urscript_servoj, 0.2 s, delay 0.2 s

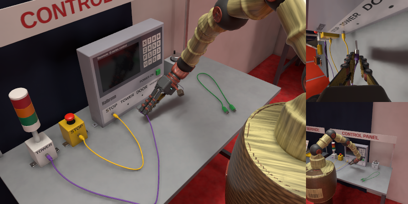R joints 48 53 58 35 60 60 -62, 598 -313 921, 49 58 -65, -27 -61 -74, 13. Torso joints 484. Base. Camera 222 556 1735, 28 -72 -63, -94 -35 -2
servoj([0.8328, 0.9310, 1.0169, 0.6094, 1.0438, 1.0558, -1.0855])
rq_move(229)
set_torso([0.484])
set_base([0.000, 0.000, 0.0000])

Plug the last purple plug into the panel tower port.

servoj([0.8206, 1.0597, 0.9135, 0.5260, 1.0456, 1.0819, -1.0176])
rq_move(255)
